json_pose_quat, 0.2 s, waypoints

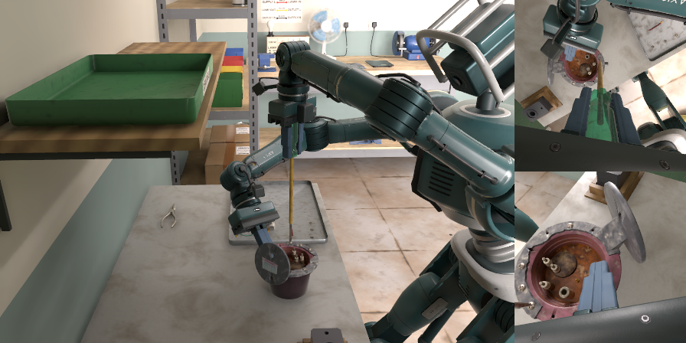R 494 39 100, -37 62 -69, 80 59 10, 0. L 441 -25 333, 0 -1 -100, -73 -68 1, 23. Base. Camera 568 956 703, -5 -92 -39, -100 5 -1
{"right": {"position": [0.494, 0.039, 0.100], "rotation": [0.326, -0.399, -0.829, -0.218], "gripper": 0.000}, "left": {"position": [0.441, -0.025, 0.333], "rotation": [0.004, 0.917, -0.398, 0.000], "gripper": 0.023}, "base": [0.000, 0.000, 0.000]}

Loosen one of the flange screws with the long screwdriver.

{"right": {"position": [0.495, 0.038, 0.094], "rotation": [0.324, -0.403, -0.829, -0.213]}, "left": {"position": [0.443, -0.025, 0.325], "rotation": [0.005, 0.986, -0.167, -0.008], "gripper": 0.000}}
